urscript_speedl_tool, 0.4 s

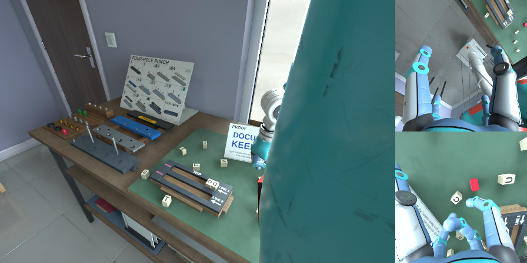R 190 389 395, 0 100 1, -100 0 -6, 73, tips 0 -104 100, 21 0 123, 0 -17 79, -21 0 124. L -202 -11 104, 0 100 0, 50 0 87, 126, tips 0 73 123, 73 0 123, 0 -73 123, -73 0 123. Base. Head -60 32. Camera 466, 0 53 85, 100 0 0

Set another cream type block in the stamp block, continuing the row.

speedl(in_tool([-0.001, -0.023, 0.005, 0.00, 0.00, -0.09]), a=5) # right
rq_move(108) # right
set_thumb([0.000, 0.000, 0.000]) # right
set_index([0.000, 0.000, 0.000]) # right
set_middle([0.000, 0.000, 0.000]) # right
set_ring([0.000, 0.000, 0.000]) # right
speedl(in_tool([0.000, 0.000, 0.000, 0.00, 0.00, 0.00]), a=5) # left
rq_move(0) # left
set_thumb([0.000, 0.000, 0.000]) # left
set_index([0.000, 0.000, 0.000]) # left
set_middle([0.000, 0.000, 0.000]) # left
set_ring([0.000, 0.000, 0.000]) # left
set_base([0.000, 0.000, 0.000])
set_head([0.00, 0.00])
